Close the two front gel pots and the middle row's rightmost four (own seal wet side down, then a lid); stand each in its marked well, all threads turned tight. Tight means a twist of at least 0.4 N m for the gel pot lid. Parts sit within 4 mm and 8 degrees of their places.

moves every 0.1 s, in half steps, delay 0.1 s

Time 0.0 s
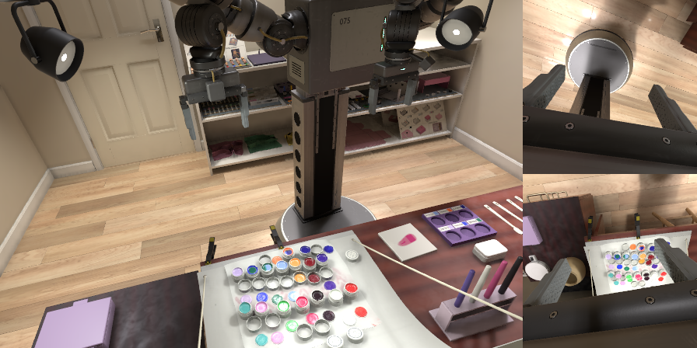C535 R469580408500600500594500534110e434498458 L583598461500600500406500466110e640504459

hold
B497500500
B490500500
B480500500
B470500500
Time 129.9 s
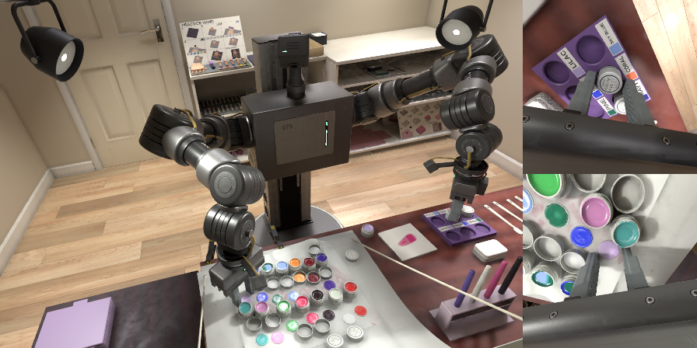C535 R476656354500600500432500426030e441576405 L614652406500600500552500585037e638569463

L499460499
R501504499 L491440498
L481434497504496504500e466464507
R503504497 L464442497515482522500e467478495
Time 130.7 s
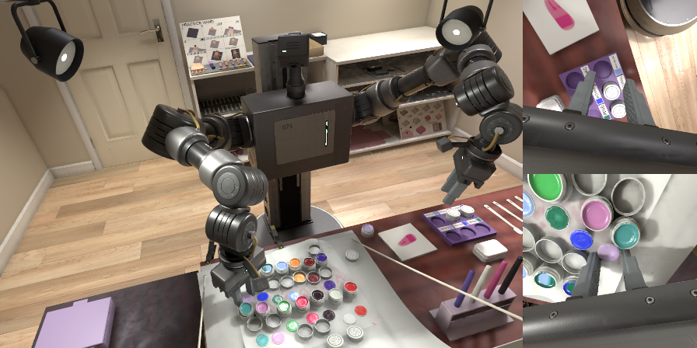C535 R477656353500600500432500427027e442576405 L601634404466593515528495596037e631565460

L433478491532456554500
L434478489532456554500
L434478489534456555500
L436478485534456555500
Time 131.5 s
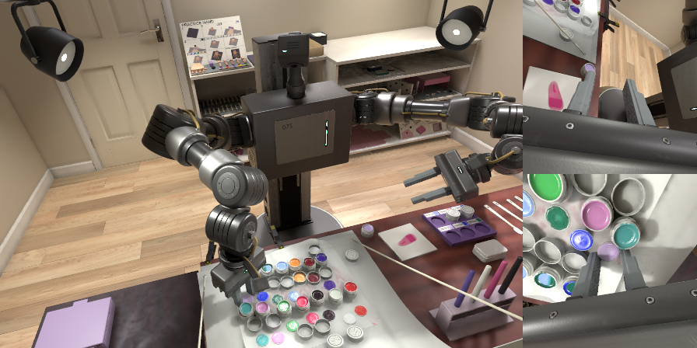C535 R477656353500600500432500427027e442576405 L576625399409541507487457590037e654606458

L447472479531454555500
L454472480529458551500
L461476483526464545500
L475484488517476529500
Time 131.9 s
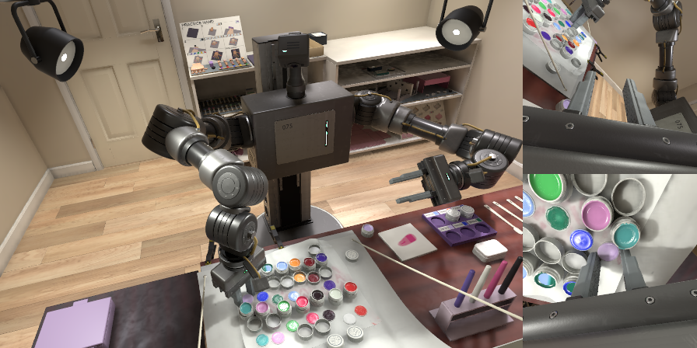C535 R477656353500600500432500426027e442576405 L566620395402508484483434573037e658637462

L491492495
hold
hold
R500504500500500500496 L500500500499500501500
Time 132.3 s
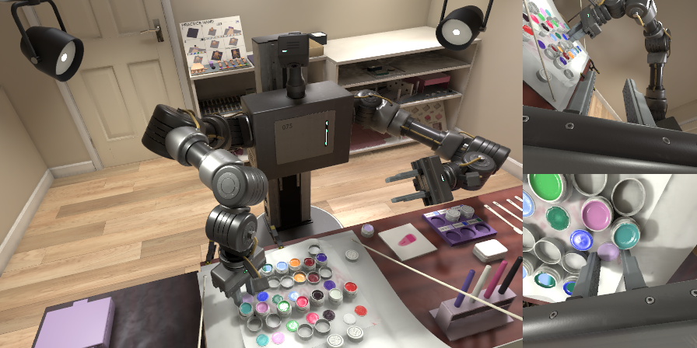C535 R477656353500600500432500426027e442576405 L564618394403501477483429569037e656646464

hold
hold
hold
hold
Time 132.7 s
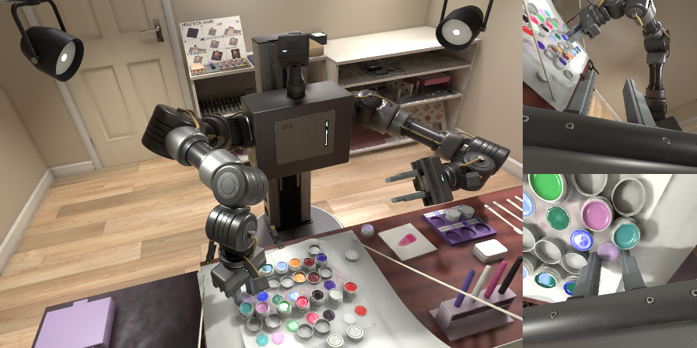C535 R477656353500600500432500427026e442576405 L564618394403500477484430569037e656646464

hold
R497504500
R494502503
R494500503
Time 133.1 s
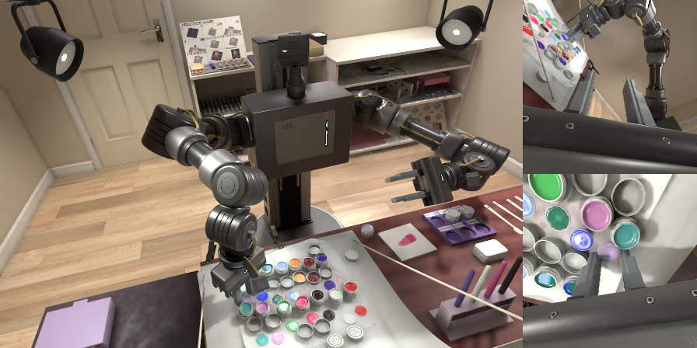C535 R477656353500600500432500426025e442576405 L564618394403500477484430569037e656646464

R496496502
R499490501
R500484500 L500500500
R501472501
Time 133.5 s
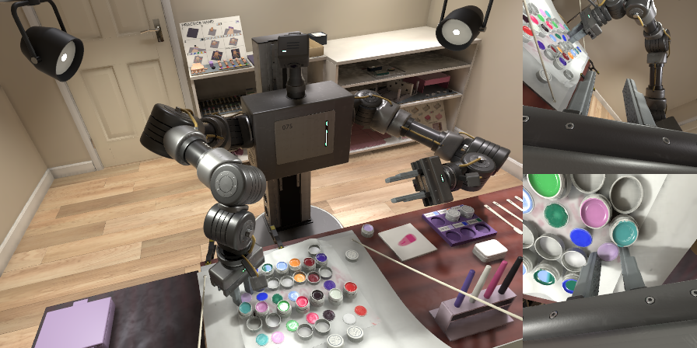C535 R476655354500600500432500427025e441575405 L564618394403500477484429569037e656646464

R500460500
R500450500
R504444501501500499500
R525444514508506494500e535466518
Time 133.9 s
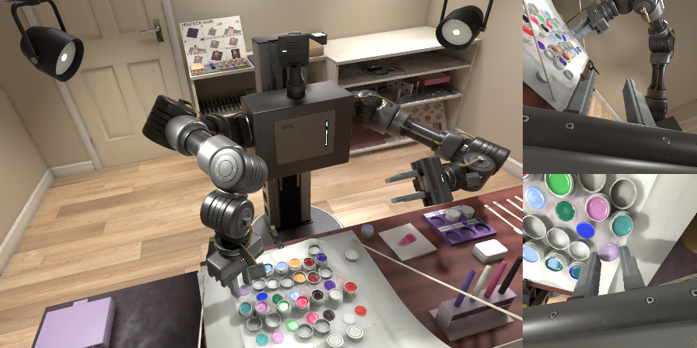C535 R476646354500600500432500427025e443572407 L564618394403500477484429569037e656646464

R548446527516512488500e549466517
R571446543533524479500e563474511
R586448551547534469500e560488503
R596456555554538465500e535504497
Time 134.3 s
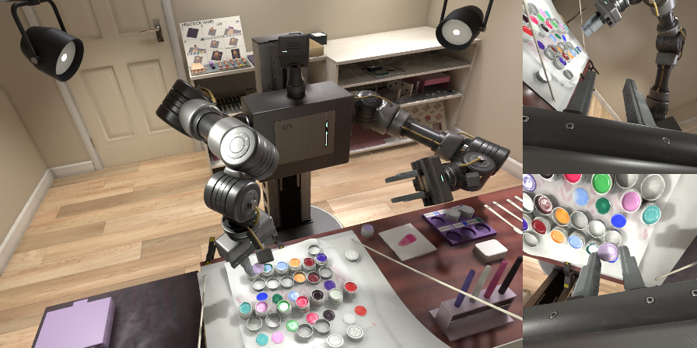C535 R487635360512598515425519436025e452566410 L564618394403500477484430569037e656646464

R601466559555540463500e494522486
R599474560555538463500e455546472
R595478556552536463500e422572461
R592478554551536465500e403600455
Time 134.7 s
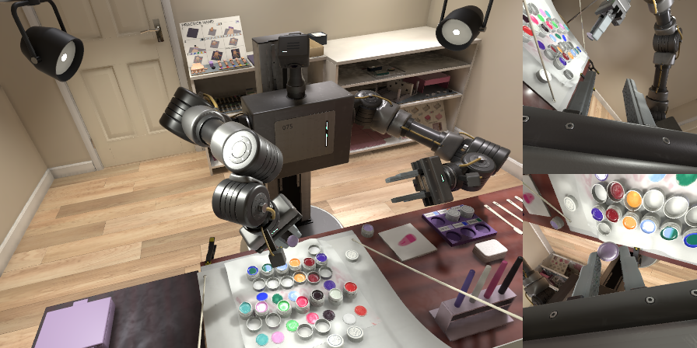C535 R507629372542581542422555472025e453569408 L564618394403500477484429569037e656646464

R590476549549536466500e396626457
R592474548549538466500e403652461
R596472546552540463500e418674469
R597468545553542462500
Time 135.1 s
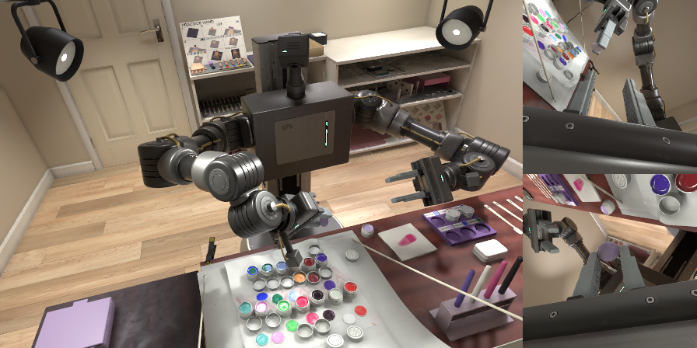C535 R526624383568552551434574512025e436592399 L564618394403500477484429569037e656646464

R598468543555544461500
R591470534551540462500
R582476526547536467500
R570482518535526473500
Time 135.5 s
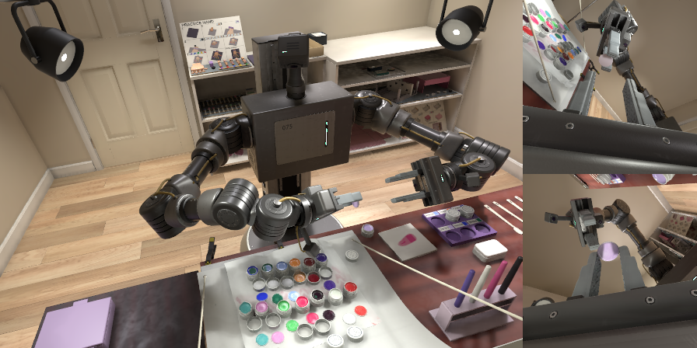C535 R545619391589516542461575554025e429626396 L564618394403500477484429569037e656646464

R554490512519516485500
R536494508
R517498505
R504500501501500499500
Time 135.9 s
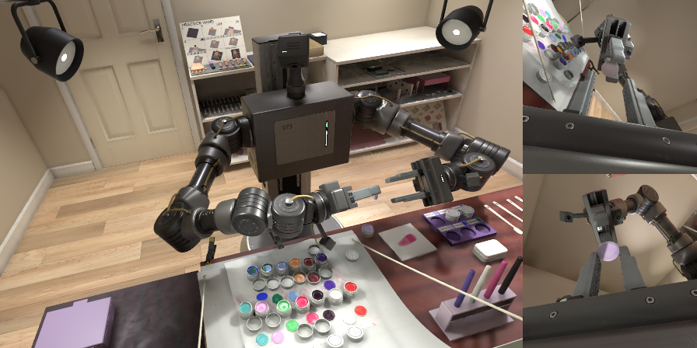C535 R555617393594504534473571566025e435639396 L564618394403500477484429569037e656646463

hold
hold
L476500494501500496500
L453498490502500491500
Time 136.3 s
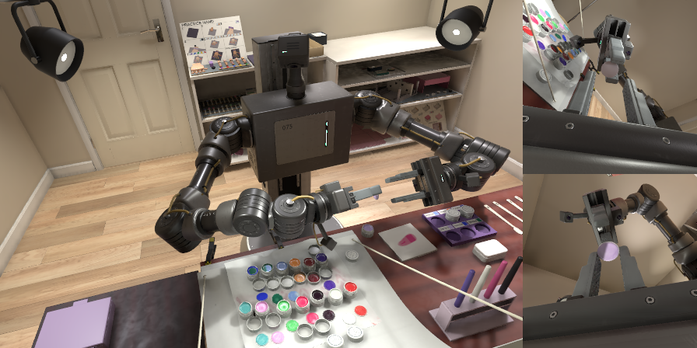C535 R555617393594503535474570566025e435639396 L564619394403500477483429569037e656646464

L448498488e479480467
L461500492501500496500
L481500497
L493500499
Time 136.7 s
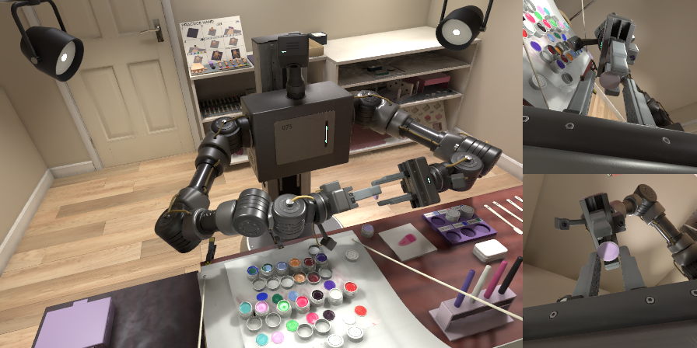C535 R555617393594503535474570566025e435639396 L555618392403505477481429568037e653643458

hold
L500500500500500500487
hold
hold
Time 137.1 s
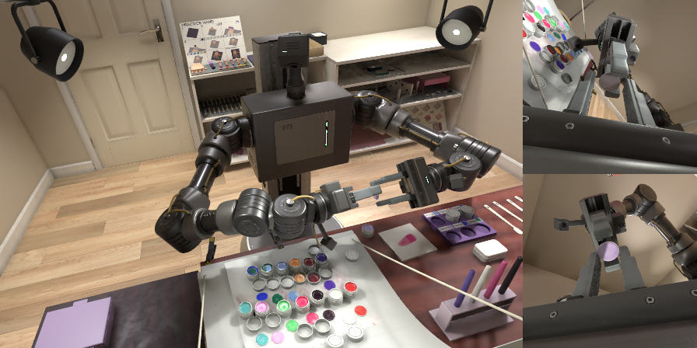C535 R555617393594503535474570566025e435639396 L554618392403505477481429568033e652643457

hold
hold
hold
R500500500500500500516
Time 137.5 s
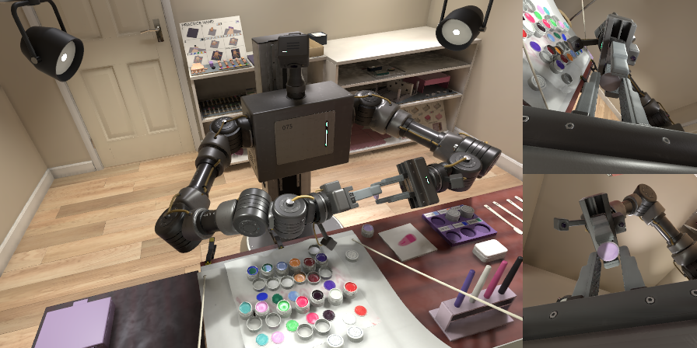C535 R555617393594503535474570566025e435639396 L554618392403505477481429568026e652643457

hold
hold
hold
hold
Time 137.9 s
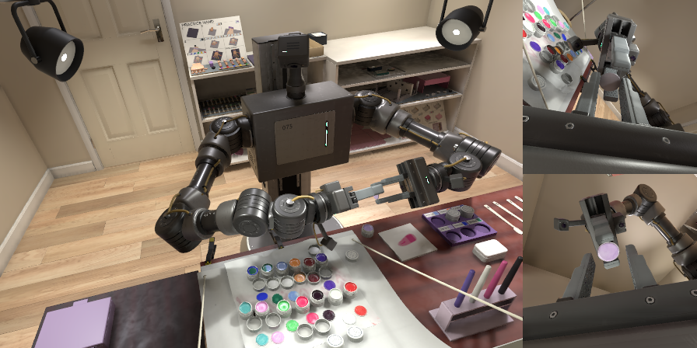C535 R555617393594503535474570566041e435639396 L554618392403505477481429568026e652643457

hold
R490500499
R471500496
R450504487500502503500 L509504502502500491500
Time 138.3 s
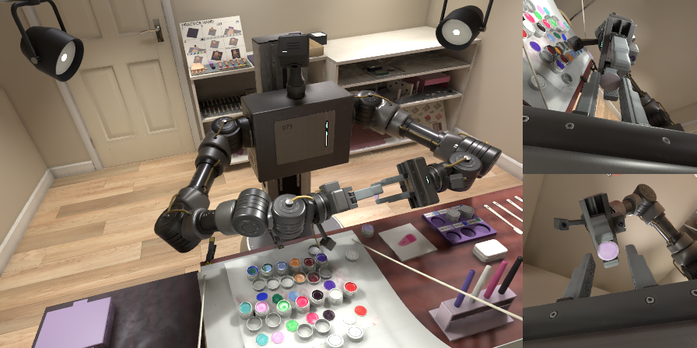C535 R554617393594503535473570566041e435639396 L555618392403505477481429568026e652643457

R435512479499504510500 L527508509504500474500
R428522472500510527500 L537516512509500454500
R425532470500518551500 L535528515514500437500
R422536467500524568492 L518538516516500428500
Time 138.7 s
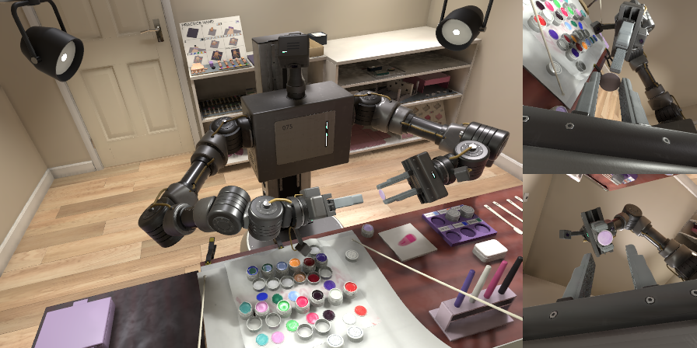C535 R541621388594515530468567567041e425636399 L560621393406526478466432565026e655634458

R418538466502526575500 L502540513518500424500
R415536466501528576500e495374509 L489540512519500423500e428348454
R412536466501528576500e513372509 L483536509519500423500e406332461
R409534466500528578500e528364514 L483534509517500421500e381326470
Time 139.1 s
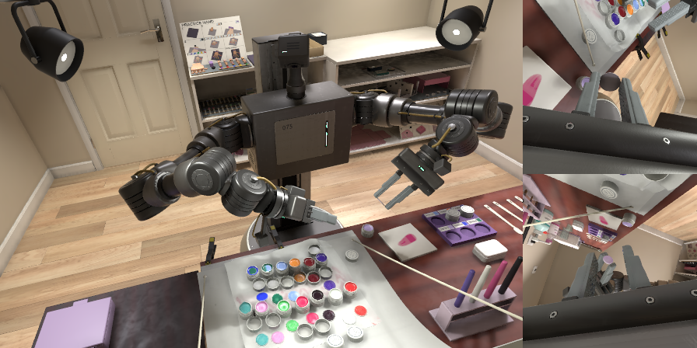C535 R522629381575565512452542577033e419608401 L559630396437576486432454557026e643598449

R409532469501526576500e543360518 L486530509516500423500e355336479
R409530469501526576500e559360524 L489530509516500423500e328352487
R406528469501528579500e578368527 L492530509516500423500e303376497
R408528470499526575500e589386527 L493532505513498439500e326416501
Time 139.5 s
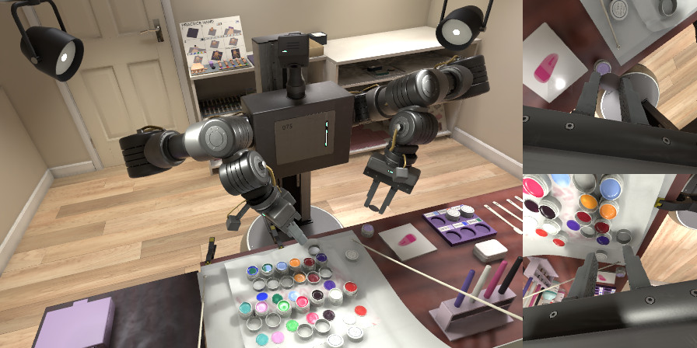C535 R506635375541591503451519585033e425588404 L557636398478597495417484553026e620575446

R414532473500524568500e592408524 L492536503507498466500e395462502
R435536479500518548500e570442518 L493532502502500489500e462492498
R464542486500510527500e536474508
R486534495e510494501
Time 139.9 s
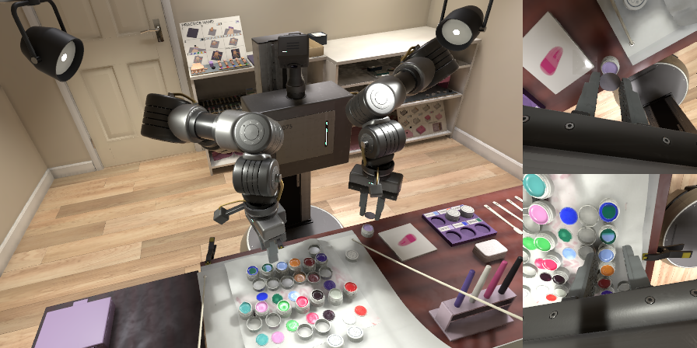C535 R491641370502600500460500592033e441570409 L556642398500600500415500552026e597564446

R493520499e501500499 L496500502
hold
hold
hold
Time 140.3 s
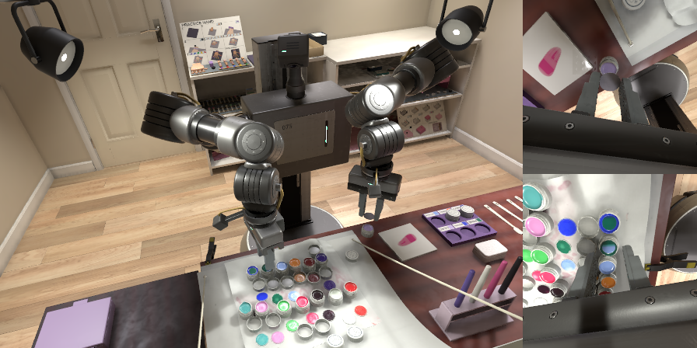C535 R489645370500600500461500592033e442569409 L556642398500600500415500552026e597564446

R501518499e501502499 L500518500500500497500e493500499
R500536497e500504497 L501536501500500494500e490502496
R500540497e500508494 L503542500e493508493
R500530500500500500489 L503534500
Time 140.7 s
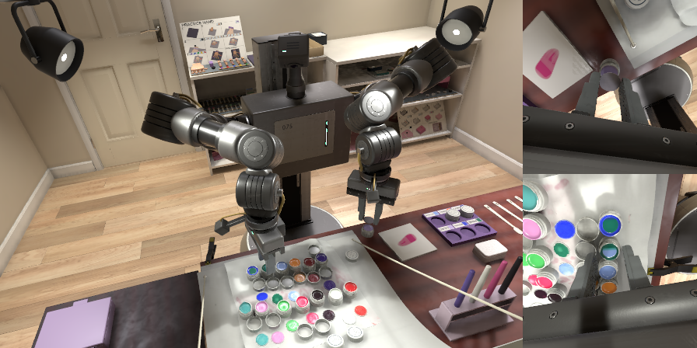C535 R490649369500600500461500592033e442570409 L556647398502600500415502552026e596564446

R501516501 L501524501500500500500
L501518501
hold
hold
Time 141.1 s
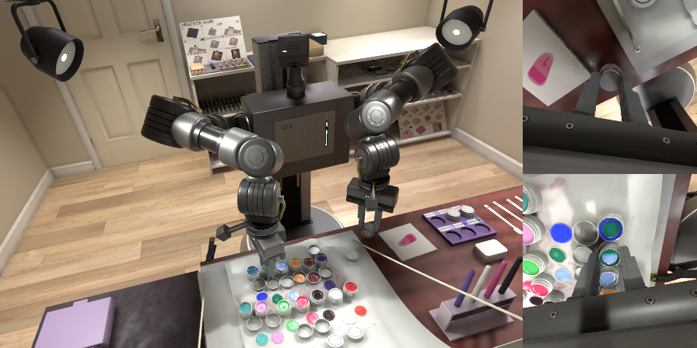C535 R490652369500600500460500592026e442571408 L556652398503600500415502552026e596567444

hold
hold
hold
L500500500500500500505
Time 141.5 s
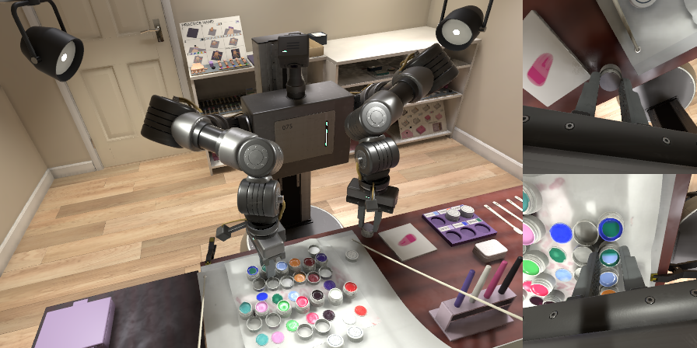C535 R490652369500600500460500592026e442571408 L556652398503600500415502552026e596567444

hold
hold
hold
hold
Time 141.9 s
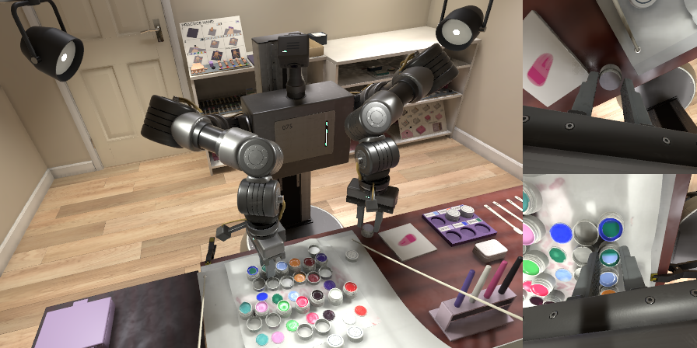C535 R490652369500600500460500592026e442571408 L556652398503600500415502552031e596567444

hold
R500492500 L500480503
R500482500 L501460501
R499466501 L501440501499500507500
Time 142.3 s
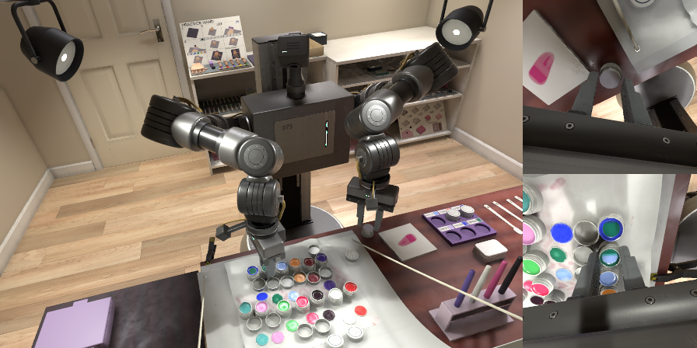C535 R490652369500600500461500592026e442571408 L556649398503600500415502552031e596566444

R501456501e509470519 L503436500497500516510
R501446501e514462523 L510440498492500539500
R506444503e520458529 L515448498487500559500
R527450506e535460527 L527456497484500572500
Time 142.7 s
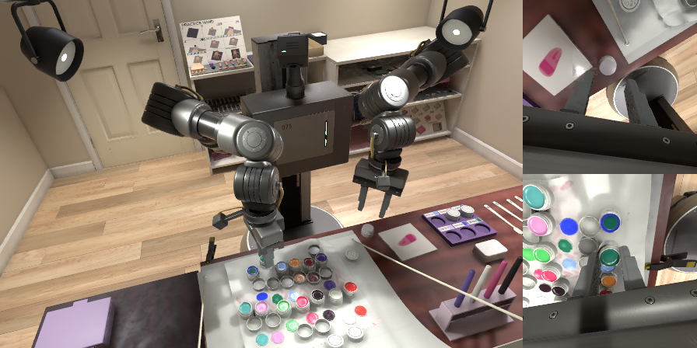C535 R489642369501600500461500592026e443566411 L557637398485599496416490553041e604562449

R556464513e552470517 L530462497482500576500
R583480519e565484505 L535466497484500577500
R603492523 L538468497484500577500
R613500524 L542468498482500576500
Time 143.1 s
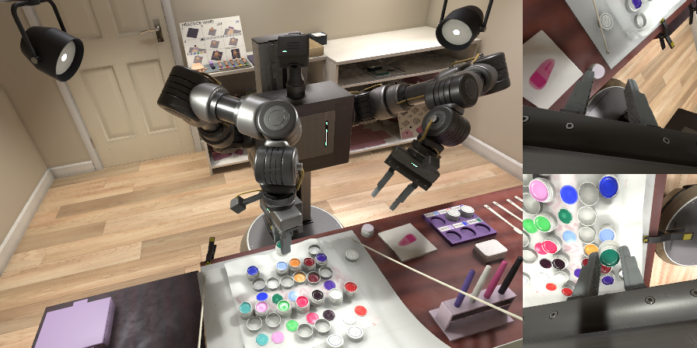C535 R502636372500600500461500592026e453559415 L563629398439578485430456556041e641578458

R615500526 L544468499482500576500e608636566
R613500527 L547468499484500577500e587636565
R613500527 L548468500484500577500e567636560
R615500526 L548470500484500572500e542626549
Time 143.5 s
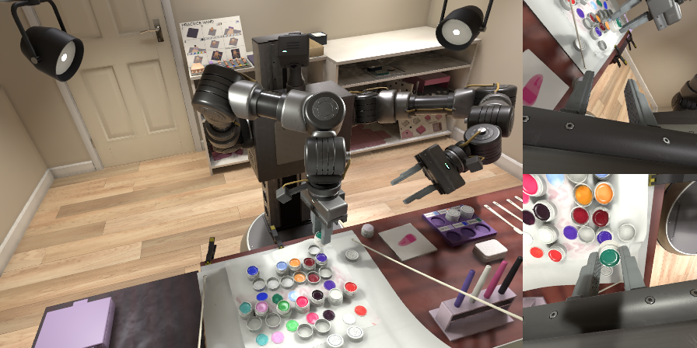C535 R525636378500600500461500592026e471560415 L572623397409535478459434563041e663604471

R615500526 L543474501486500560500e526604534
R612502526 L526484502490500537500e512562519
R607510525 L510494501497500516500e504524504
R586534521 Le500510500
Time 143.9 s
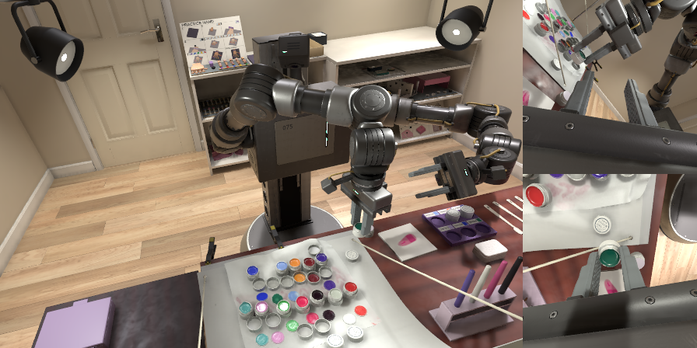C535 R548636383500600500461500592026e492563420 L579618398403501476482430569041e669623478

R560558514
R533568505
R513564501
R501548501 L497500500
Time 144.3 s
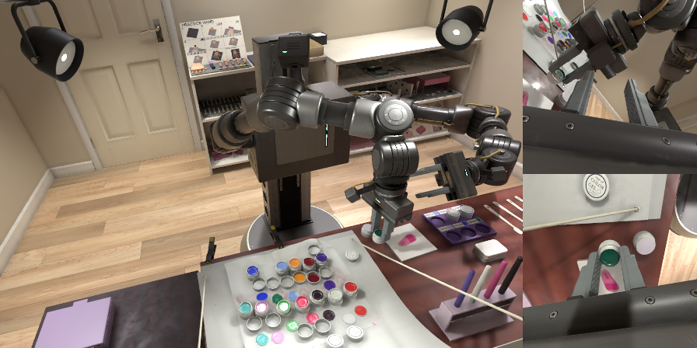C535 R559647386500600500461500592026e505571420 L579619397403500476483429569041e669625479

R499534501
R497516500
R499506499500500500510
R500500500500500500508
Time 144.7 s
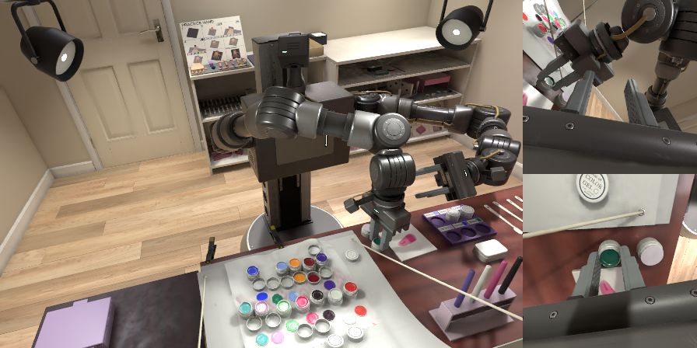C535 R559653386500600500461500592026e503575417 L579619397403500477483429569041e669625478

hold
hold
hold
hold
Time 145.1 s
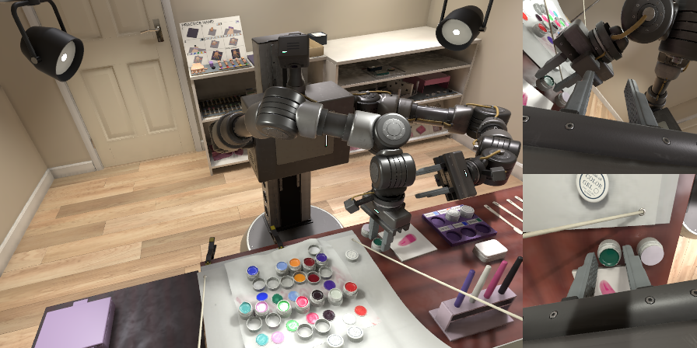C535 R559654386500600500461500592034e503575417 L579619398403500477483429569041e669625478

R499486499
R499470499
R500448500
R496436499
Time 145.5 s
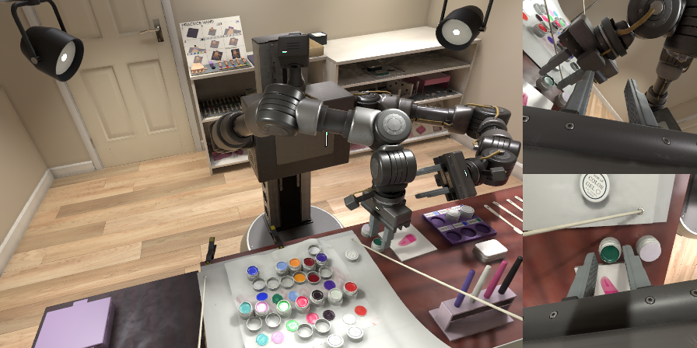C535 R559650385500600500460500592034e504574418 L579619397403500477483429569041e669625478

R471452490
R441478479
R415494469
R402496465500502500503e408478470
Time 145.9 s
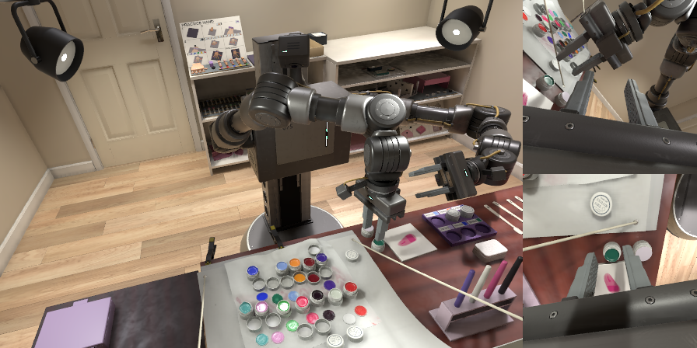C535 R552642383500600500460500592034e500569419 L579619398403500477483429569041e669625478

R398494467500504500500e405478476
R396494465497504500500e409482482
R396494463497504500500e411488484
R395494461500504500500e419490488
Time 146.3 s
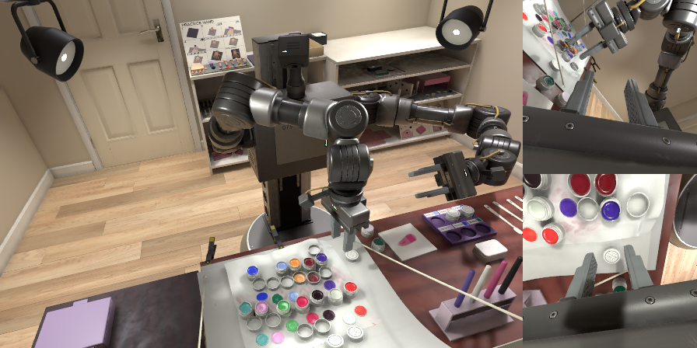C535 R531641375501600499463501593037e481565414 L579619398403500477483429569041e669625478

R396494463500504500500
R396494463500504500500
R399494465499504501500
R404496466
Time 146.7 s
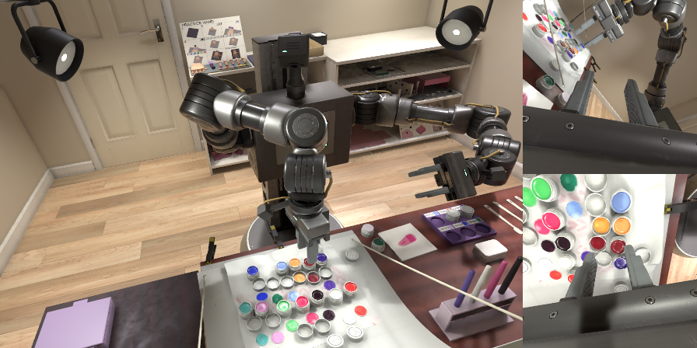C535 R510640368501600499465501594037e464563412 L579619398403500477483429569041e669624478

R415504472500502500500
R431514475500502500500
R455524484
R480530492
